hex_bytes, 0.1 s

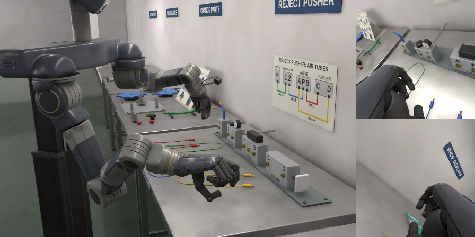R 101 403 838, 57 79 -22, 81 -58 2, 14, tips 17 26 106, 17 67 107, 6 44 75, -10 40 66, -22 39 59. L 106 428 1614, 10 99 -5, -29 -2 -96, 17, tips 17 -24 107, 17 -69 108, 6 -44 75, -10 -40 66, -21 -38 60. Base. Camera 631, -1 25 97, 100 4 0

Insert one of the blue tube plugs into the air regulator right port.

800800800800800800DA28008008008008008008008008008008008008008008007B47B390B80E7B36C1D158017F0800800800800800800800800800800800800800800800800
